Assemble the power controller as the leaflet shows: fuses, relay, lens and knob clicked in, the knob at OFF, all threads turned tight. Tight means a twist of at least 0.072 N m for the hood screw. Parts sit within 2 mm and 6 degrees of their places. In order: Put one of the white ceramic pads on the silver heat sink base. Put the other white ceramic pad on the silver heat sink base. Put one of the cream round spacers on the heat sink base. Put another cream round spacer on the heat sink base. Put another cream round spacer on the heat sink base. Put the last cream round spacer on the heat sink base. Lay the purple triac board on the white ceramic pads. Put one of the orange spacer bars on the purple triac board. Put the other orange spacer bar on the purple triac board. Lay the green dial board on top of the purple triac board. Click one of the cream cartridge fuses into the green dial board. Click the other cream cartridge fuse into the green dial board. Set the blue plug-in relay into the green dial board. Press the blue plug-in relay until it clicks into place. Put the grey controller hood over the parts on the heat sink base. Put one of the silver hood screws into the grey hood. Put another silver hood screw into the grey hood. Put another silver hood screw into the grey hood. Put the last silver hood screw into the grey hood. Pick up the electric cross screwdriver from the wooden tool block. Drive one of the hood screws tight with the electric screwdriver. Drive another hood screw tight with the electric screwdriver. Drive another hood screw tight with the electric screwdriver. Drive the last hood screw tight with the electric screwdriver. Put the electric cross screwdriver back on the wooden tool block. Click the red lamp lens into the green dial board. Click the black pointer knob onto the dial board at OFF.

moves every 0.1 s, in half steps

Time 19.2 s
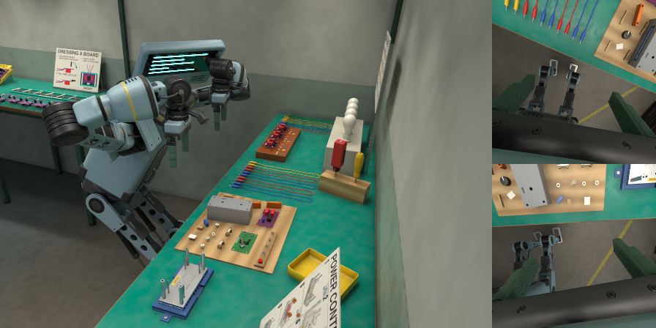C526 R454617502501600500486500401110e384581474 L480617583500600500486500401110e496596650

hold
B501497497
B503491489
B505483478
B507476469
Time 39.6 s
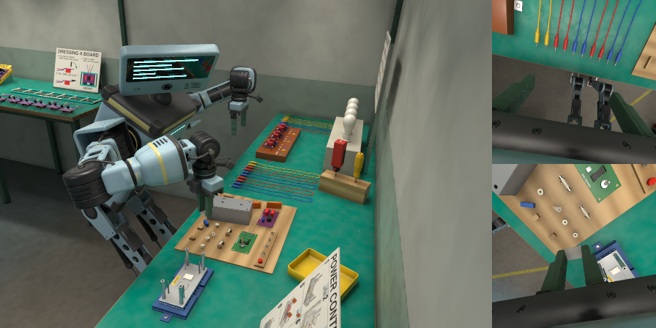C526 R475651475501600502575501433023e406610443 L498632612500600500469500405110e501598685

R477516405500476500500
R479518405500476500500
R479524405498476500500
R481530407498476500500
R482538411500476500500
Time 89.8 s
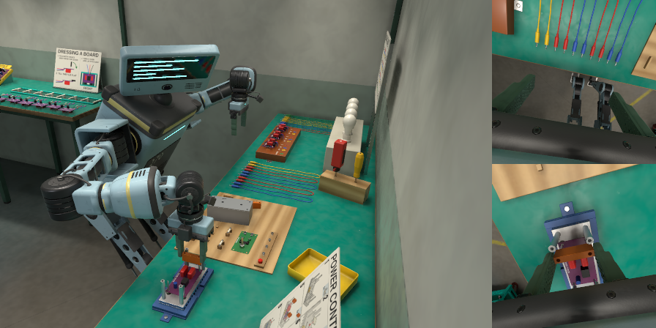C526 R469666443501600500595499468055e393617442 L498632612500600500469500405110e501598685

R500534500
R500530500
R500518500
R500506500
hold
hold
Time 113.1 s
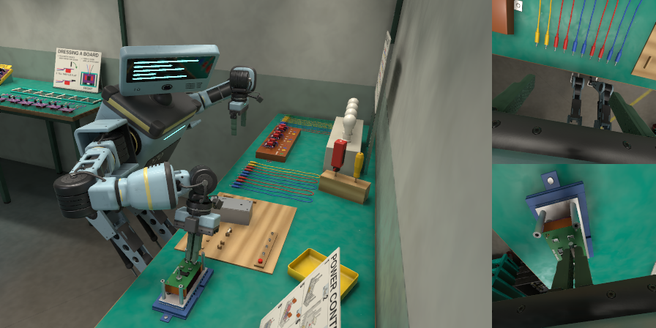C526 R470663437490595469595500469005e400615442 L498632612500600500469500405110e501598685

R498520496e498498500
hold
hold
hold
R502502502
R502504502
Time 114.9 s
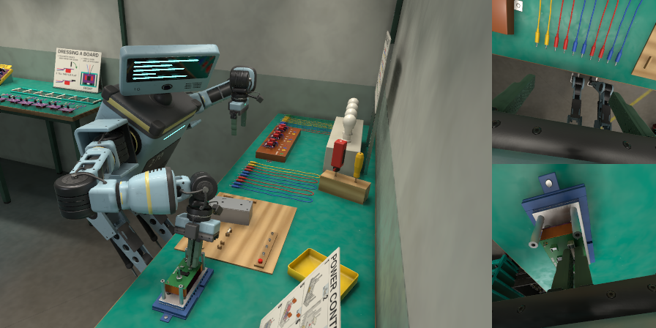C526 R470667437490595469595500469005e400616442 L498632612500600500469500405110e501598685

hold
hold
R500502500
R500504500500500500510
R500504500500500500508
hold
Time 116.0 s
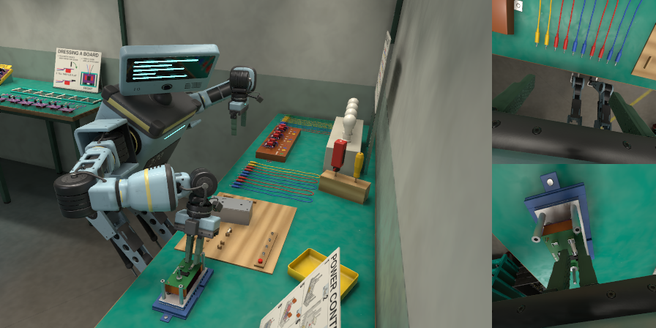C526 R471663438490594469595500469013e401615442 L498632612500600500469500405110e501598685

R525472561502500504500
R531486578501500506500e557484511 Le500502500
R534502587501500506503e567486516
R536512589501500506500e570482522
R536520589501500506500e571476527
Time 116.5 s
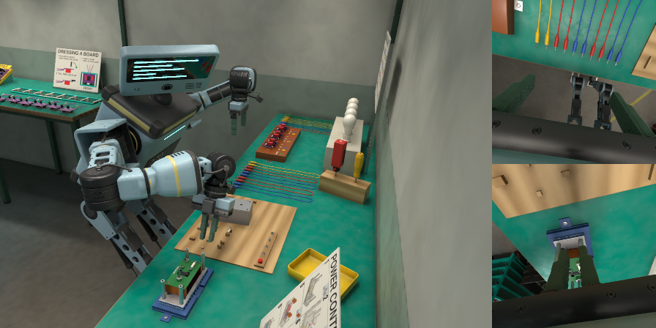C526 R479661459485594470595505469016e417611446 L498632612500600500469500405110e501598685

R536524587502500504500e569474530
R536526587504500504500e570480535
R534528587504500504500
R534532585504500504500
R533536578504500504500
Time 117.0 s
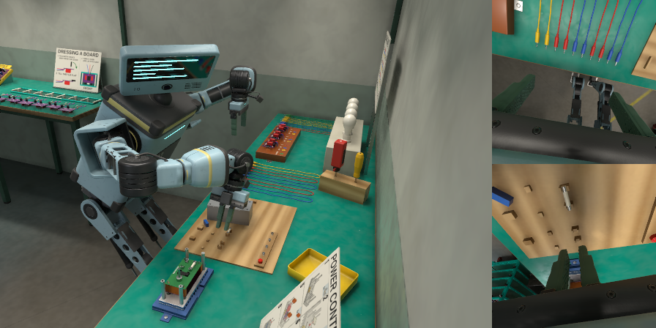C526 R489668483480594472594511469016e437608456 L498632612500600500469500405110e501598685

R528534568502500504500
R517532544
R507526523
R503516506502500500500
hold
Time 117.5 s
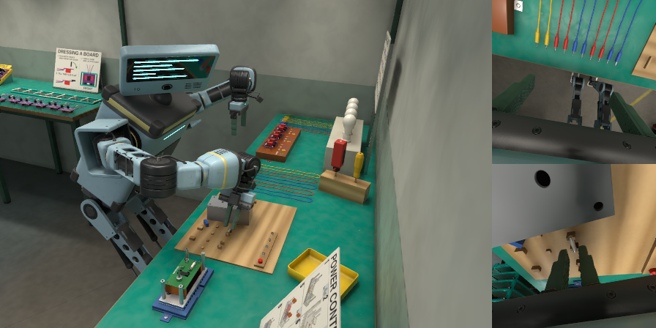C526 R493676494478594473594513469016e446612462 L498632612500600500469500405110e501598685

R500500500500500500500
Re502494502
hold
hold
R500508500
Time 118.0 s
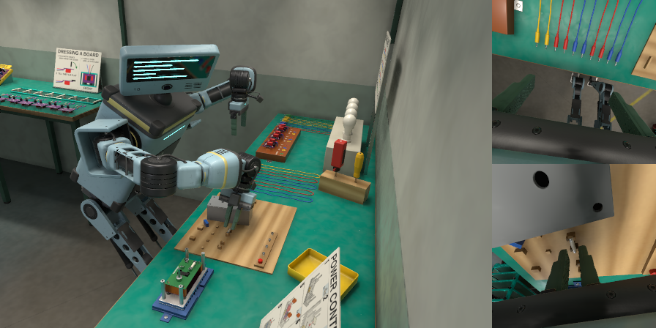C526 R493676494478594473594513469016e446611462 L498632612500600500469500405110e501598685

R498514500
R498516500
R498514500
R498510502
hold
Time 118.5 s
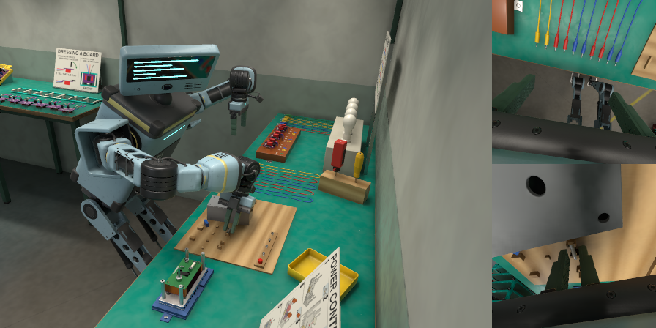C526 R493680494478594473594513469016e446613462 L498632612500600500469500405110e501598685

hold
R502498500500500500484
hold
R500500500
hold
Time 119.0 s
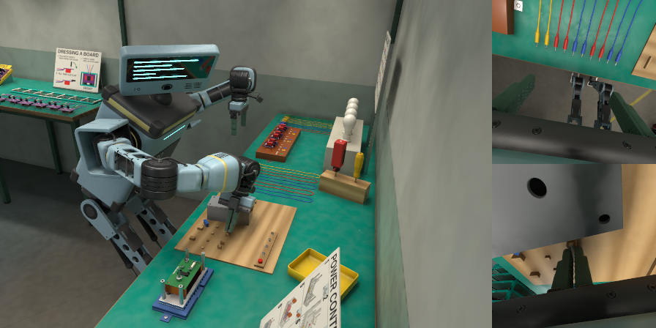C526 R493680494478594473594513469005e446613462 L498632612500600500469500405110e501598685

hold
hold
R497488494
R492476485500500498500
R482468464
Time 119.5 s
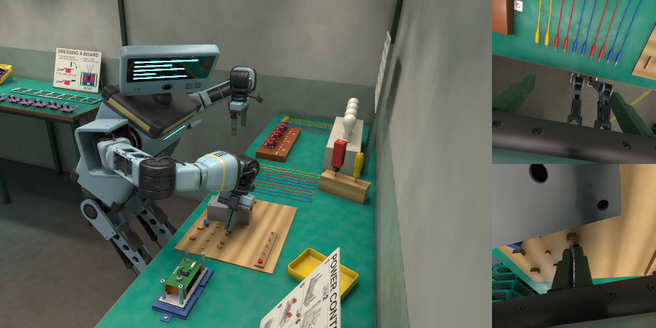C526 R492677493479594473594513469005e444612461 L498632612500600500469500405110e501598685

R469466440498500496500e448480464
R463462425496500496500e431478458
R457462420496500496500e426484459
R457464418498500496500
R458466416498500496500
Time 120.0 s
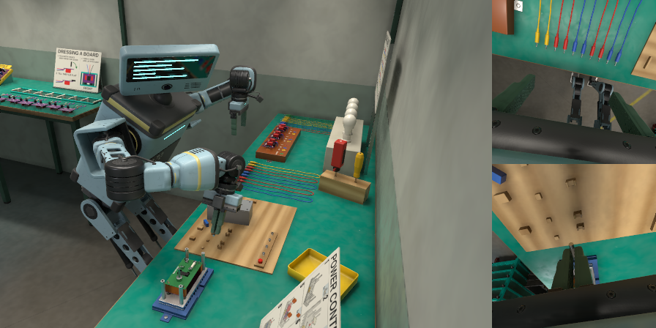C526 R482667473483594471595508469005e425608450 L498632612500600500469500405110e501597685

R456470414496500496500
R458472414496500496500
R456476414498500496500
R456482414498500496500
R461496421496500496500e431506490
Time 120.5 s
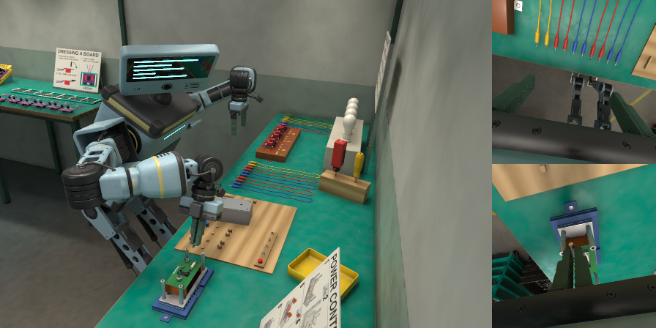C526 R470660449487594470595503469005e403610443 L498632612500600500469500405110e501598685

R468510434496500496500e442508493
R479522459
R492530483500500498500
R498520496
R500506500
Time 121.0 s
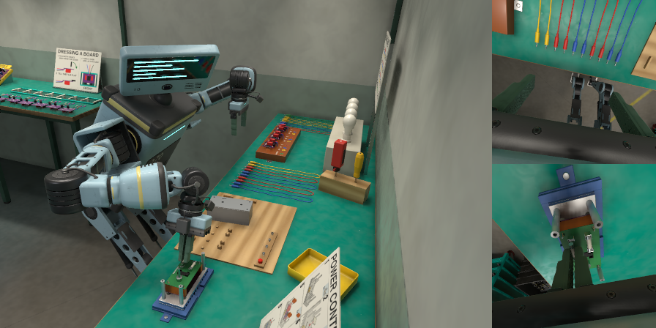C526 R465665439490594468595500469005e395613442 L498632612500600500469500405110e501598685

hold
hold
R502502500
R502504500
R500508500
R500512500
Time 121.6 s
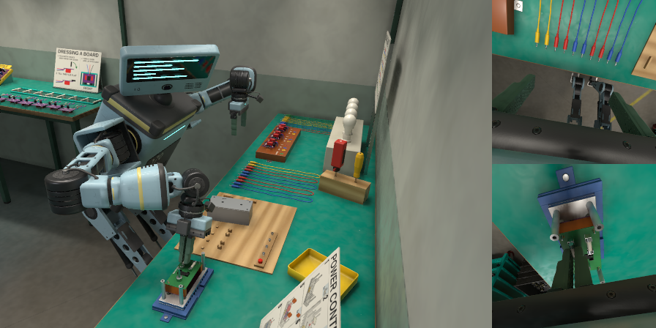C526 R465666439490594468595500469005e395613442 L498632612500600500469500405110e501598685

R500516500
R500520500
R500520500
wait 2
R500510500
R500504500
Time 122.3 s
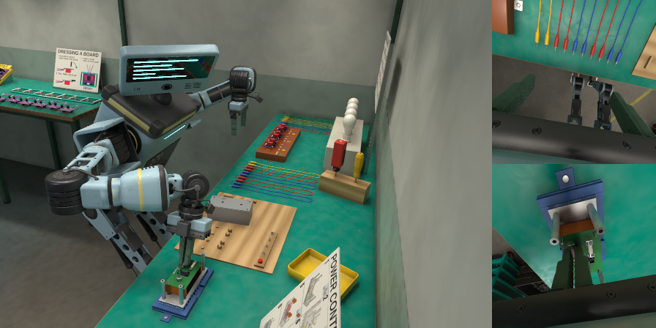C526 R465667439490594468595499469005e395613442 L497632612500600500469500405110e501598685

R500498500
R500496500
R500494500
R500496500
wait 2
R500498500
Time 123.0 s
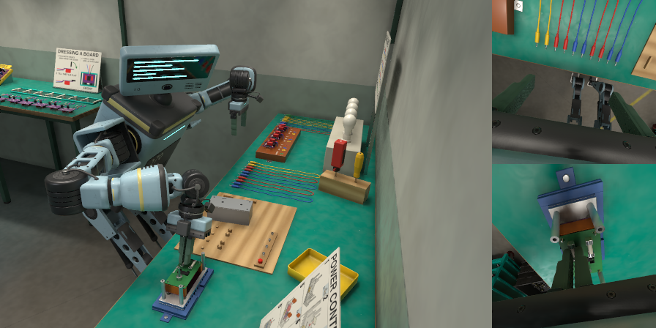C526 R465666439490594468595500469005e395613442 L498632612500600500469500405110e501598685

R500496500
hold
hold
hold
R500504500
R500508500500500500510
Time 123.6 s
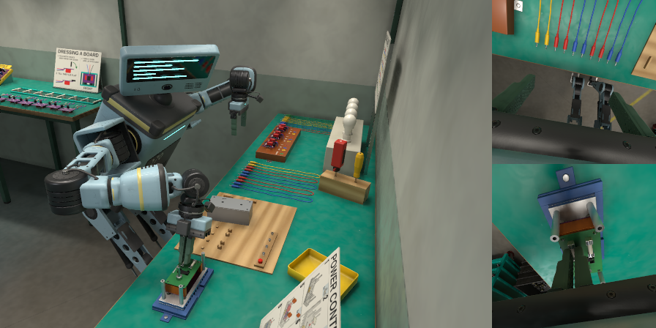C526 R465666439490594468595500469005e395613442 L498632612500600500469500405110e501598685

R500506500500500500508
hold
hold
R500498500
R500484502
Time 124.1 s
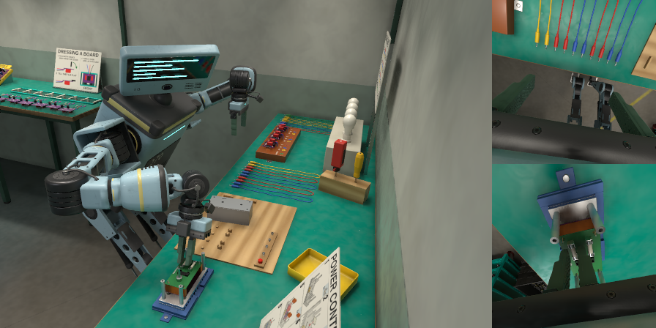C526 R465666439490594468595500469013e395614442 L498632612500600500469500405110e501598685

R501468508500504498500
R504464533502512496500
R505470557505522493507
R509484576507528491500
R510498588509530489509e524488503
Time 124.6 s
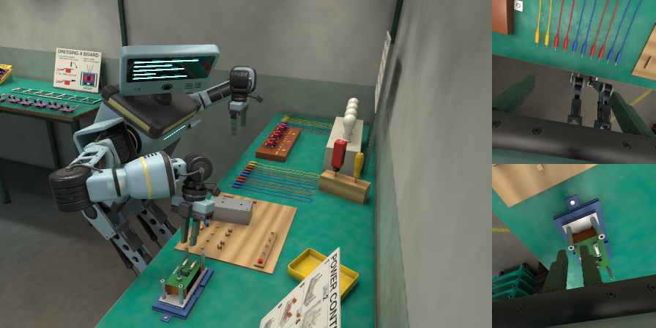C526 R467659453491596474588495452025e398611442 L498632612500600500469500405110e501598685

R509510592509530489500e530486506
R511516592509530491507
R511520592511530491500
R511522592511528489504
R511528592511528491500
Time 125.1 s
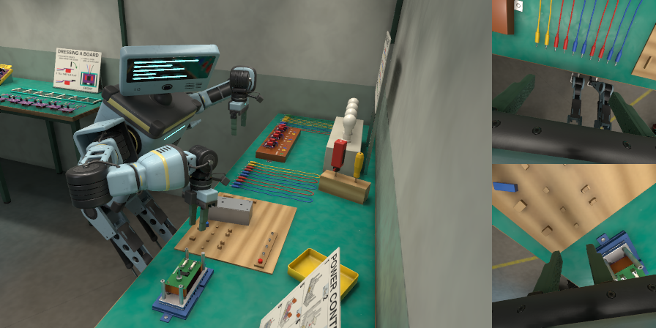C526 R470664479494599486570494429037e408609444 L498632612500600500469500405110e501598685

R512530590513528491500e543498511
R512530590513528491500e541496511
R510532588513526491500
R509534580513526493500
R508532567513524493500
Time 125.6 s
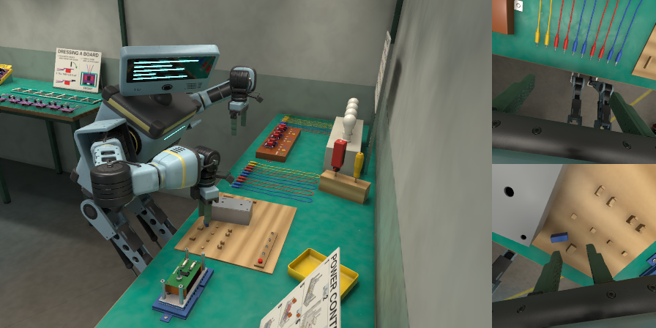C526 R472673503498600499549499413037e420610447 L498632612500600500469500405110e501598685

R507528543511514495500
R504524521504506496500
R499514508
R500504502
hold
hold
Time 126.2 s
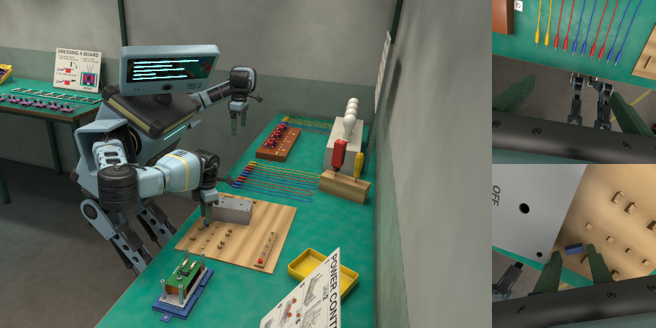C526 R473677507500600502545501411037e423613448 L498632612500600500469500405110e501598685

R500508500
R500516500
R500518500
R500516500
R500508500502502500500
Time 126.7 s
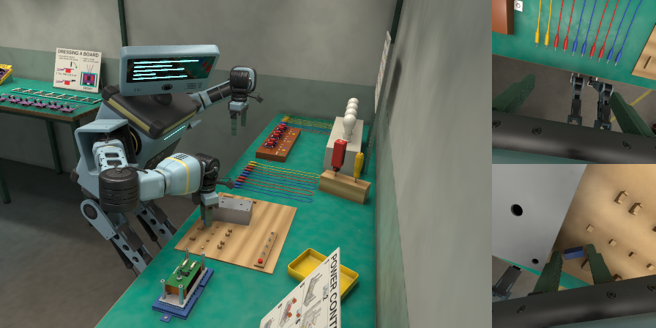C526 R473680507500600502545501411037e424615448 L498632612500600500469500405110e501598685

R500502500
R500500500500500500500
R500500500500500500482
R500500500500500500500
hold
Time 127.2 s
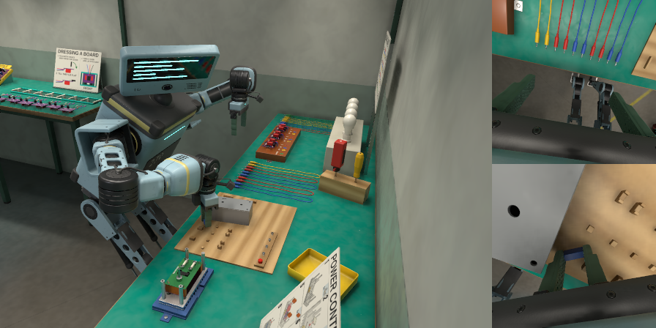C526 R473681507500600502544502410027e423615448 L498632612500600500469500405110e501598685

hold
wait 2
R499486490500496500500
R497470475500490500500
R496458449500482500500e457482485
R493454427500476500500e439482485
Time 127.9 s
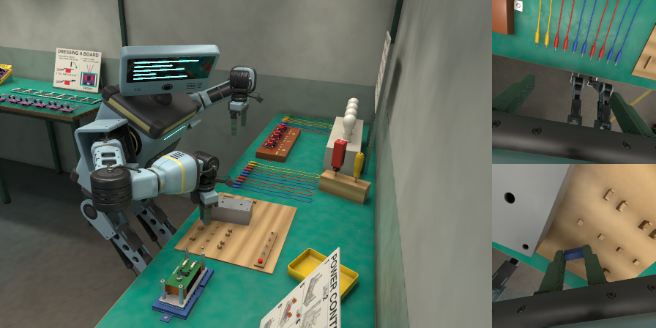C526 R472675501500600502552502414027e418613446 L498632612500600500469500405110e501598685

R490456414500472500500
R489462408498472502500
R491464406498472502500
R491466404500474500500
R489470404500474500500
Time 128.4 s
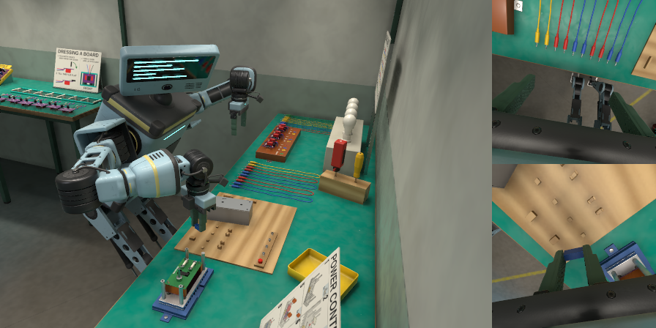C526 R470664476500600502572501430027e400613442 L498632612500600500469500405110e501598685

R489472404498472500500
R491476402498472500500
R491480402498472500500e476498501
R492486400500472500500e478494501
R491490402500472500500e484498500
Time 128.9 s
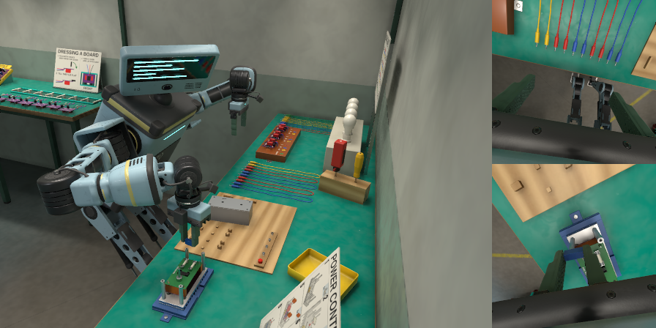C526 R467658448501600501588500452027e391613442 L498632612500600500469500405110e501598685

R493506409498472500500
R495520421498474500500
R496532451498484500500
R498534482
R500524496498498500500
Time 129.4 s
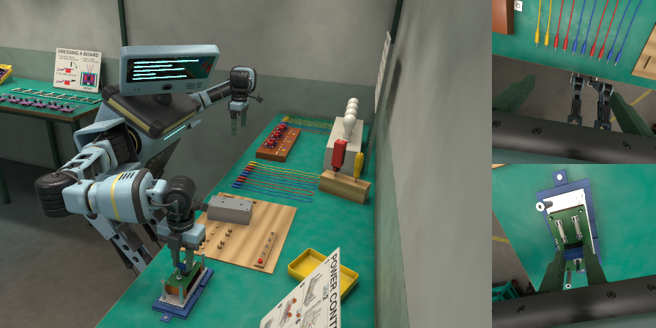C526 R465664431501600500595500468027e389615442 L498632612500600500469500405110e501598685

hold
hold
hold
R500502502
R500504502
R500508500
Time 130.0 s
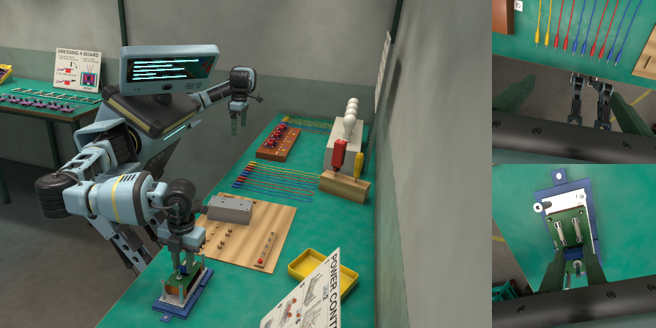C526 R465665431501600500595499469027e389616442 L498632612500600500469500405110e501598685

R500508500
R500506500
R500506500502500500500
hold
hold
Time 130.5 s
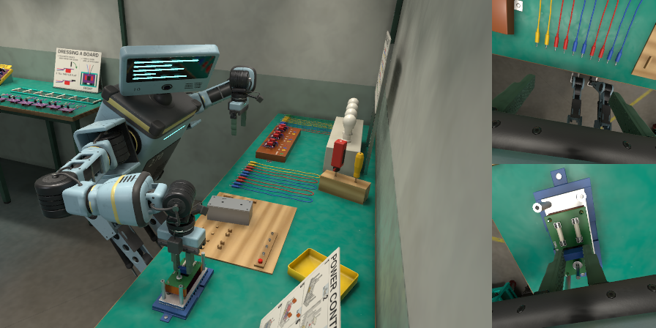C526 R465665431501600501595499469027e389616442 L498632612500600500469500405110e501598685

R500504500
R500502500
R500502498
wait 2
R502500500
R500500502
R498500502
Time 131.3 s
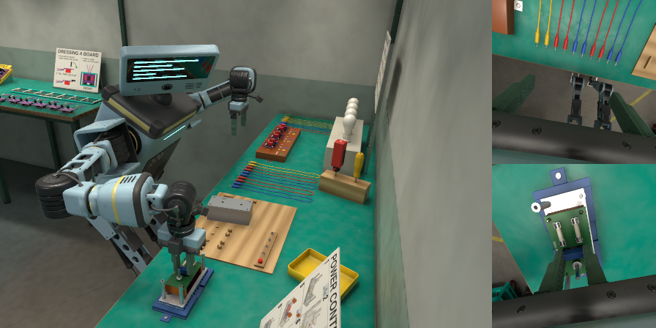C526 R465666431501600501595500469027e389616442 L498632612500600500469500405110e501598685

hold
hold
R502500500
R502502500
hold
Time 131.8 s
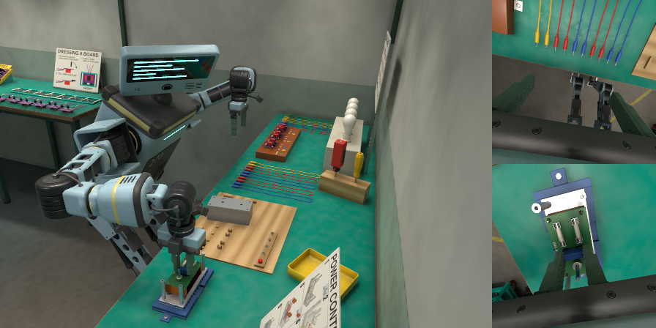C526 R465666431501600501595500469027e389616442 L498632612500600500469500405110e501598685

hold
R500500500500500500510
hold
hold
hold
R500498500
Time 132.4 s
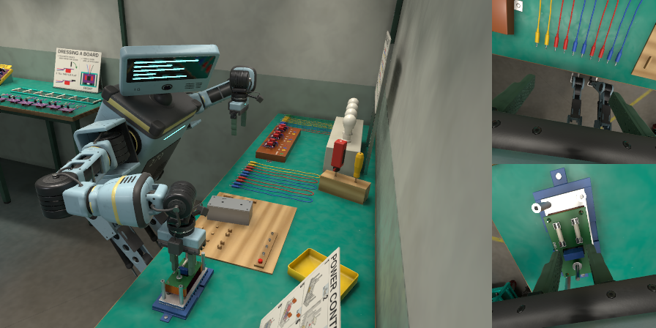C526 R465666431501600501595500469037e389616442 L498632612500600500469500405110e501598685

R500488500
R500480500498500500500
R500484500
hold
R500500500
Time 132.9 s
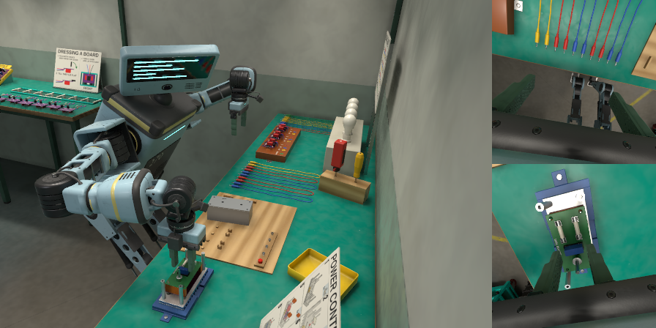C526 R465663431501600500595499469037e389615442 L498632612500600500469500405110e501598685

R500502500500500500463
hold
hold
hold
hold
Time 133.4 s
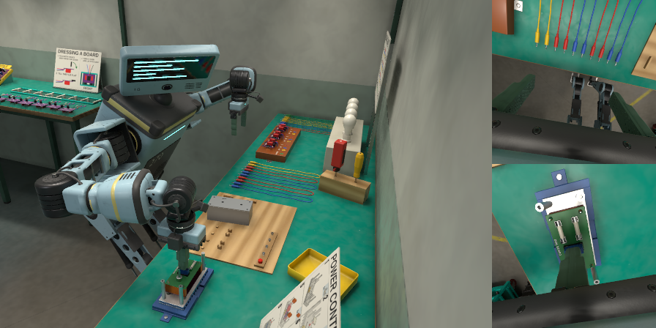C526 R466663431501600500595499469000e389615442 L498632612500600500469500405110e501598685

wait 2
R500502500
R500506500
R500506500
R500504500
hold
R500504500
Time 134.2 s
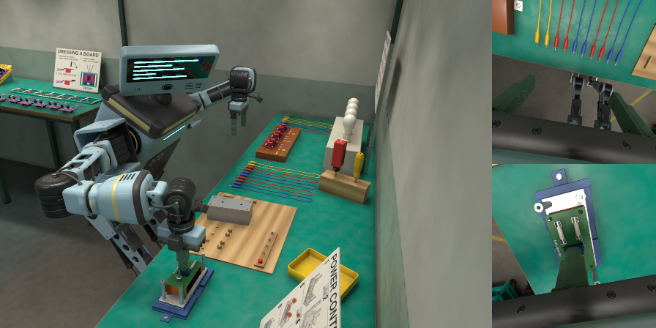C526 R465664431501600500595499469000e389616442 L498632612500600500469500405110e501598685

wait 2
R500512500
R500520500
R500528500
R500534500
R500534500
hold
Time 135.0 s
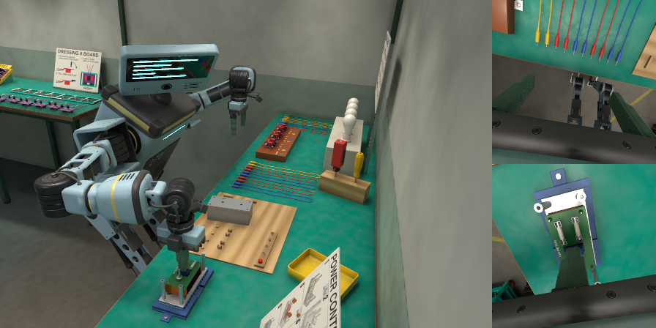C526 R465664431502600499595498468000e389616442 L497632612500600500469500405110e501598685

R500526500
R500518500
R500510500
R502504500
R502502500
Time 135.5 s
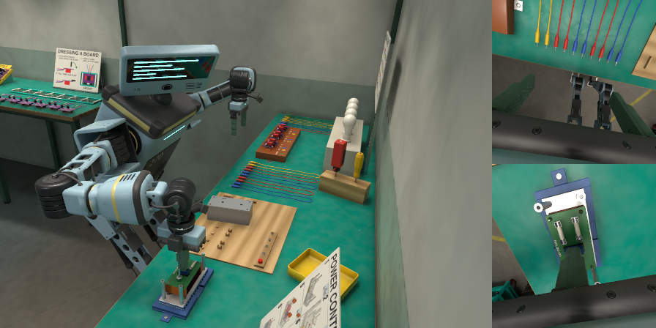C526 R465664431501600500595499469000e389616442 L498632612500600500469500405110e501598685

hold
hold
R500484500
R500466502
R501466506500504500500
